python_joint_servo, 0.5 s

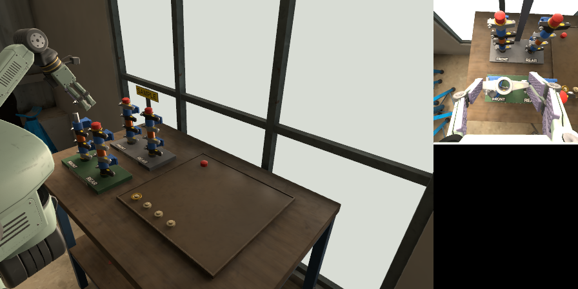R joints -77 102 55 74 79 101 13, 724 325 1092, 43 -15 -89, -31 -95 0, 85. Torso joints 581. Base. Camera 0 -486 1443, 82 32 -47, 37 -93 2
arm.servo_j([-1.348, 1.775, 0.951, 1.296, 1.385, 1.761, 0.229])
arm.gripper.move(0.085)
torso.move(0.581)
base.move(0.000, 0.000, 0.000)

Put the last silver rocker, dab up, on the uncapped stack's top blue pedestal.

arm.servo_j([-1.381, 1.783, 0.983, 1.219, 1.352, 1.756, 0.370])
arm.gripper.move(0.076)
